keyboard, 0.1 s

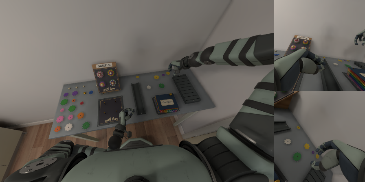R 239 475 452, 0 100 -1, -33 1 94, 30, tips 12 18 104, 20 61 105, 5 61 105, -8 34 55. L -27 583 219, 73 37 58, 50 30 -81, 0, tips 13 -35 104, 20 -42 105, 6 -42 105, -9 -35 50. Base. Head -6 57. Camera 685, 0 84 54, 100 0 0

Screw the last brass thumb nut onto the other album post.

B -2 29 2.4
